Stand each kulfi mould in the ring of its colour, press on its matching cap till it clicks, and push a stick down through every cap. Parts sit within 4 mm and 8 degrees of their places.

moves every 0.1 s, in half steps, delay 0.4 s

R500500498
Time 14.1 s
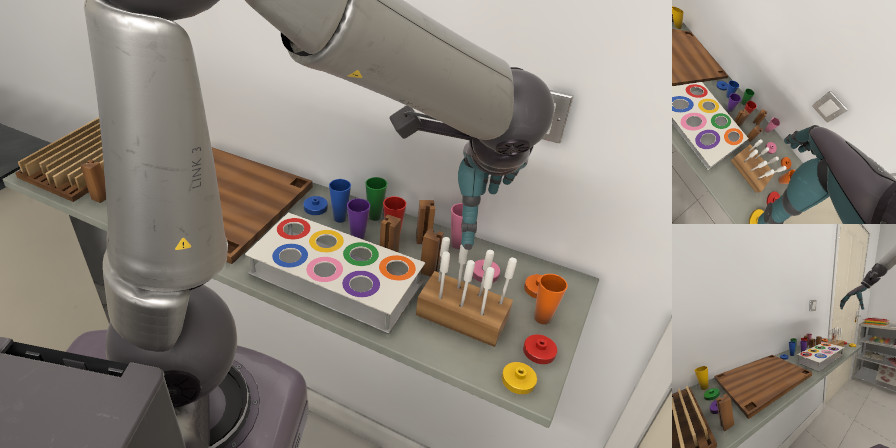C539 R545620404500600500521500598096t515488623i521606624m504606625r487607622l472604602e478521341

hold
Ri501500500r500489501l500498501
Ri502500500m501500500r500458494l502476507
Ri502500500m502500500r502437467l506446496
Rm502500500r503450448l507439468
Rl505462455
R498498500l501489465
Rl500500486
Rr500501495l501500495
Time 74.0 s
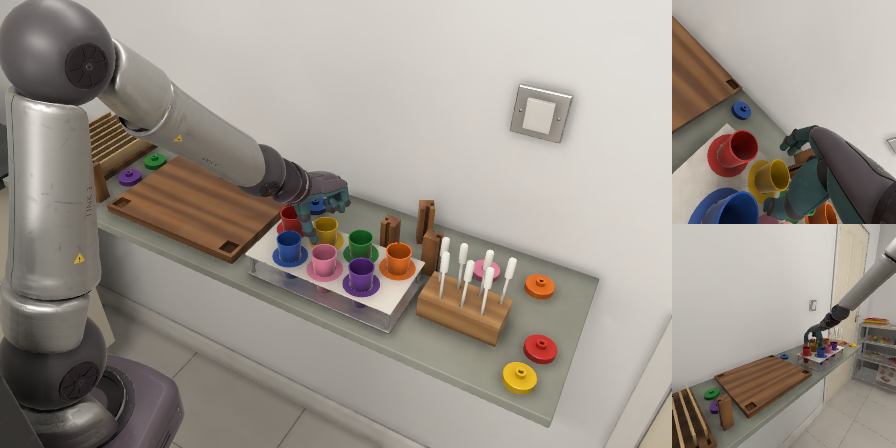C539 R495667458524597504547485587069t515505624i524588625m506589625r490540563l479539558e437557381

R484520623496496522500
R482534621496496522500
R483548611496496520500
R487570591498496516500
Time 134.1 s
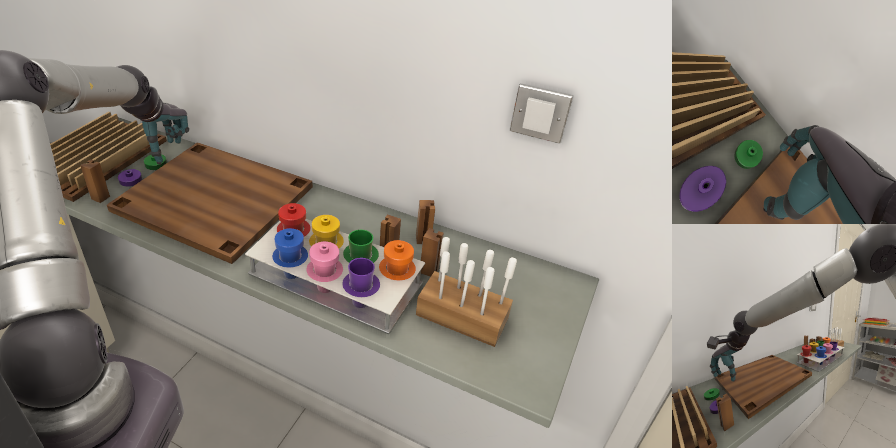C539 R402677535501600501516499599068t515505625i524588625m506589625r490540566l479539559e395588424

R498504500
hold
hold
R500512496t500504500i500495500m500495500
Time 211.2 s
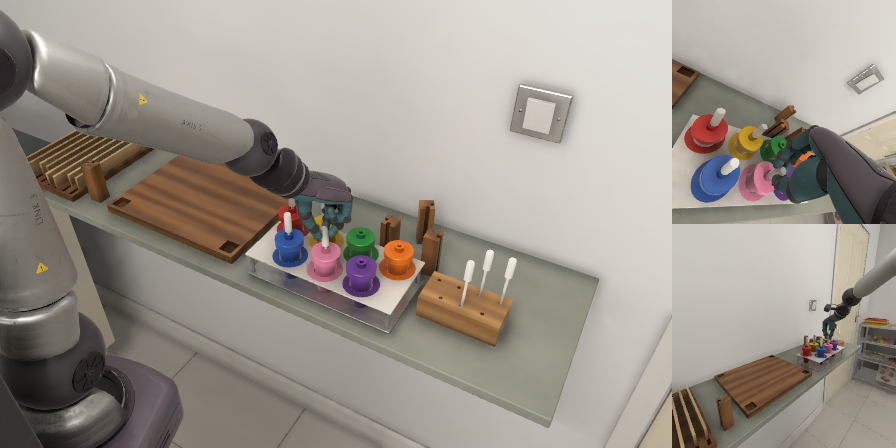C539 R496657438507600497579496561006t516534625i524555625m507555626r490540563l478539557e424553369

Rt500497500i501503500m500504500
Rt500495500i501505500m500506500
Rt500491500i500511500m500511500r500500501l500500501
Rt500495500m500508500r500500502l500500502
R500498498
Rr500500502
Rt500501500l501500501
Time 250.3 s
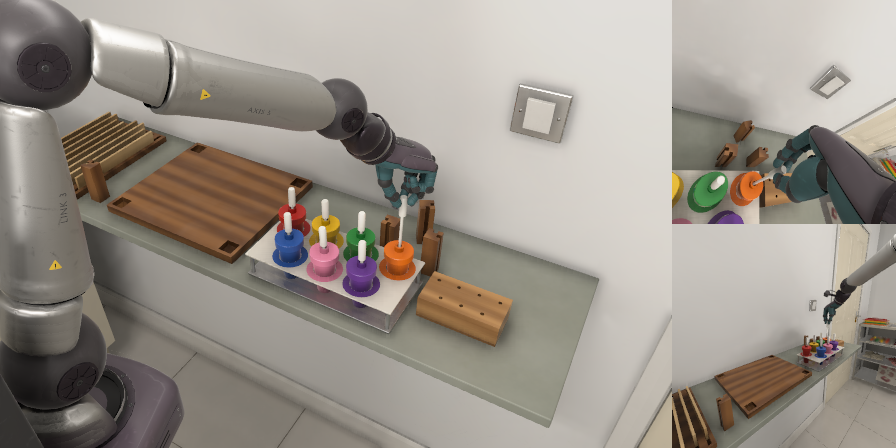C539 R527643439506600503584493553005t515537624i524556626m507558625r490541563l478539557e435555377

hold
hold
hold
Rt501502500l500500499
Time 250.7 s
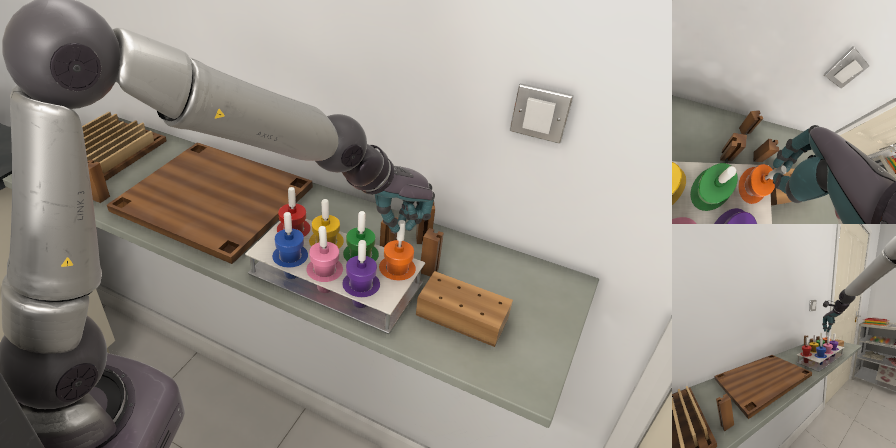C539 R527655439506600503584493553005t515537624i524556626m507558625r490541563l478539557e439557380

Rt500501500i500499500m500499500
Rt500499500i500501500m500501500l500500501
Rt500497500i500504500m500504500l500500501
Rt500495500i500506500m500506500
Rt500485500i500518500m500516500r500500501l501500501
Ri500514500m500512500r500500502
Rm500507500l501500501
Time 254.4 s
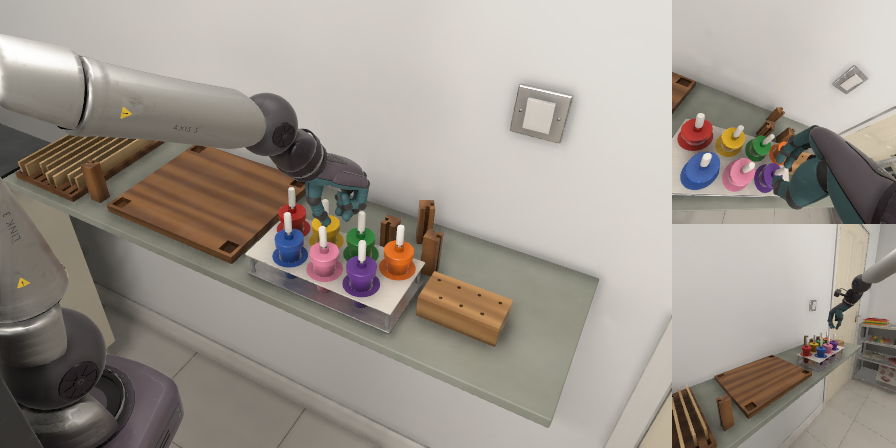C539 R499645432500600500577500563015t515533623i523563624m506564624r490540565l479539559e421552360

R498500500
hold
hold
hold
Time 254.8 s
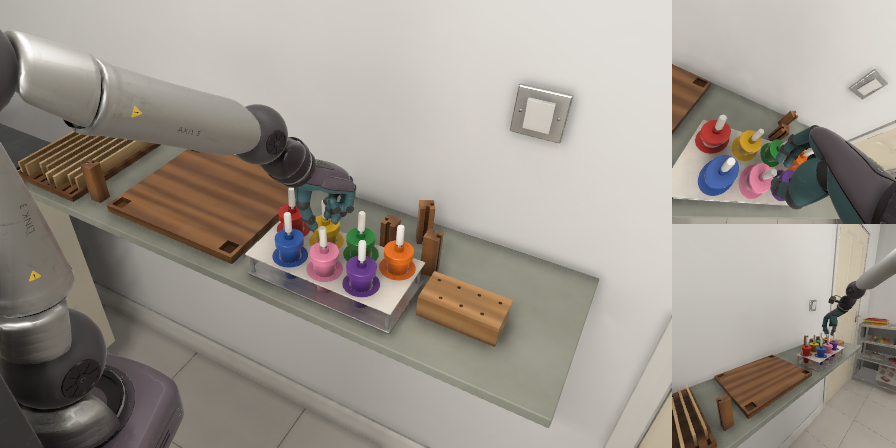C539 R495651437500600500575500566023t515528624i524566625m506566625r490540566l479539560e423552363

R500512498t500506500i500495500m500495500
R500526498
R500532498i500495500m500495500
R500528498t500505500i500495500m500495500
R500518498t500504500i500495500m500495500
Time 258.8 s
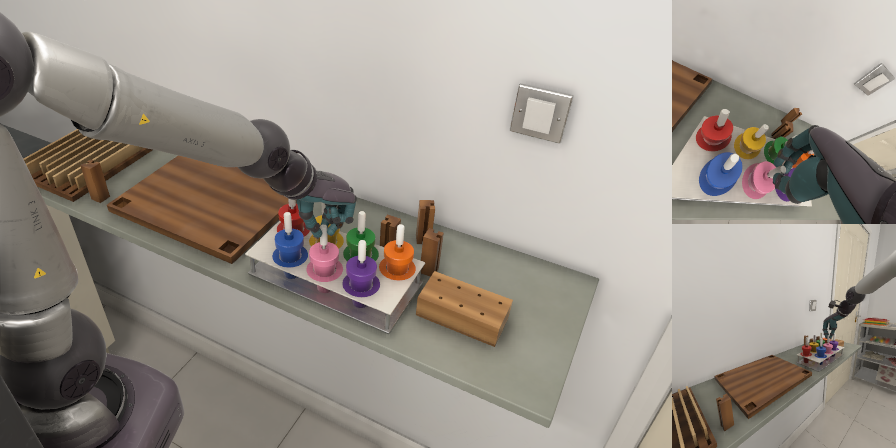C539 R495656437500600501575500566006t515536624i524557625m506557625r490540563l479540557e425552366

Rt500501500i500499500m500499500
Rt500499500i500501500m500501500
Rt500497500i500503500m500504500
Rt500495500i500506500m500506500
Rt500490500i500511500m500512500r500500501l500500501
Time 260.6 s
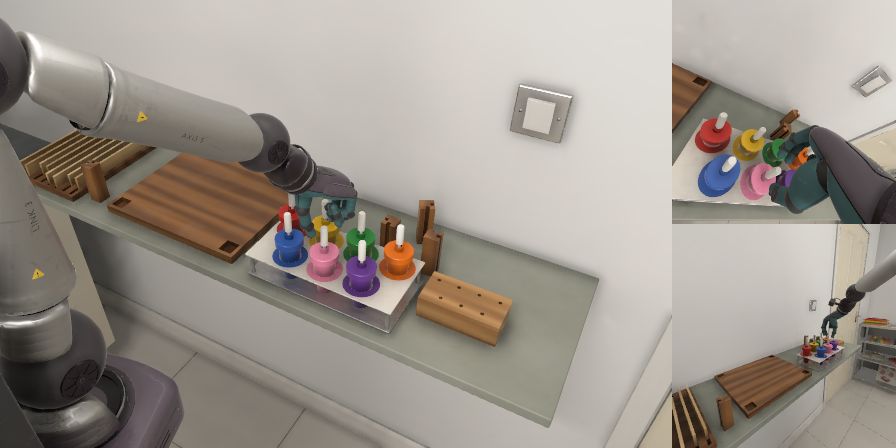C539 R496652437500600501575500566037t515521624i524573625m506573625r490540566l479539559e424552365

R542496442500492500500
R523510466
hold
hold
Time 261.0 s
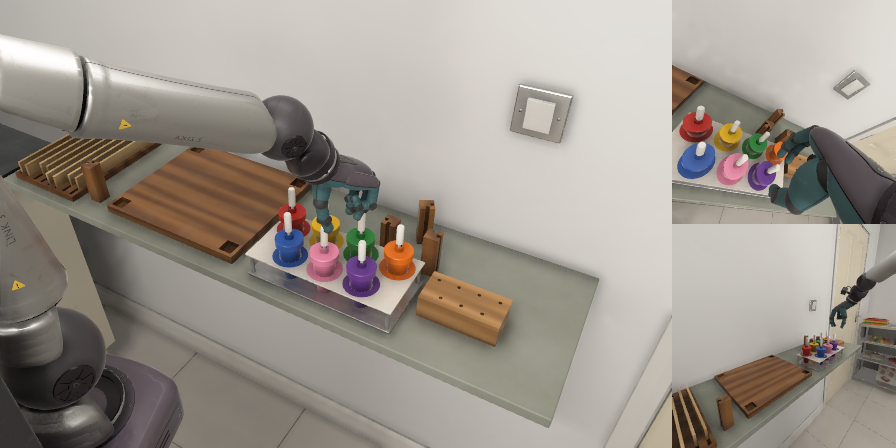C539 R504641425500600500571500570038t515521624i524574625m506573625r490540566l479539559e421552359

hold
hold
hold
hold
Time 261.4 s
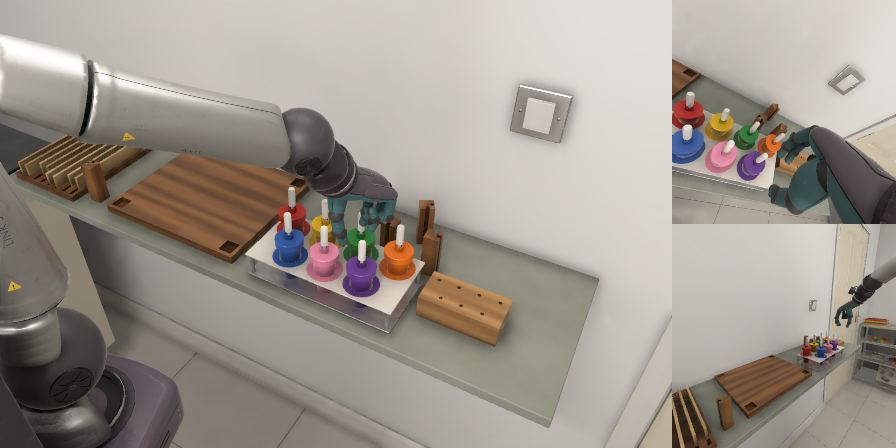C539 R508641419499600501569500572038t515520624i524574625m506573625r490540566l479539559e421552360

hold
hold
hold
hold
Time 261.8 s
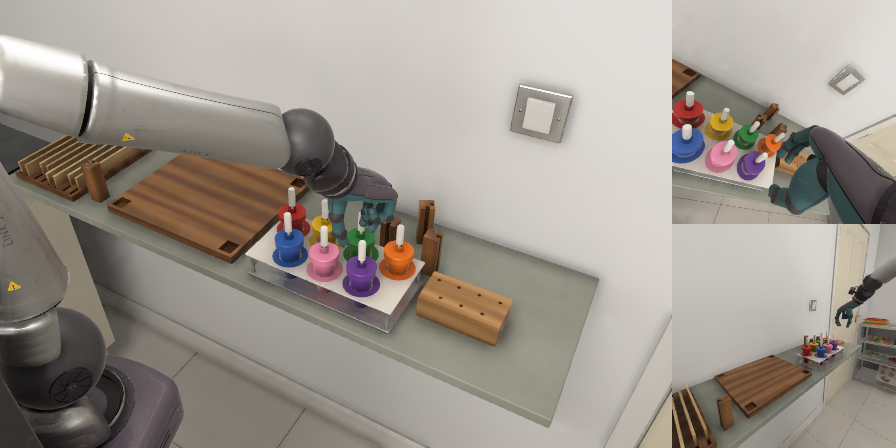C539 R508641419499600500569500572038t515520624i524574625m506573625r490540566l479539559e421552360

hold
hold
hold
hold
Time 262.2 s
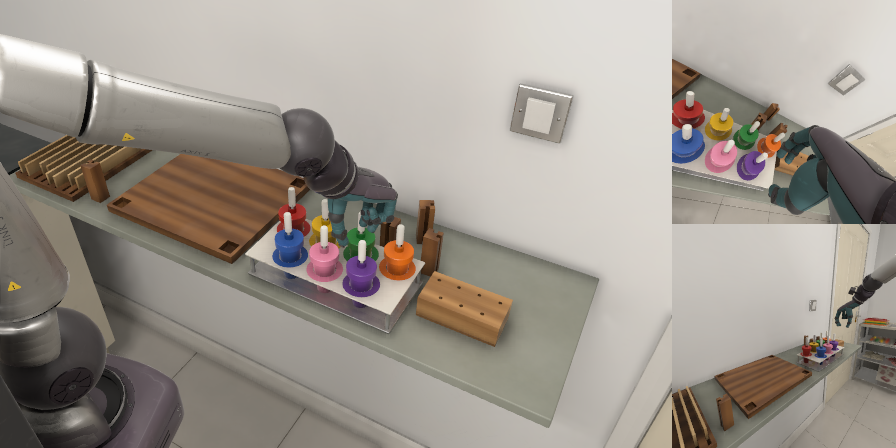C539 R508641419500600500569500572038t515520624i524574625m506573625r490540566l479539559e421552360

done
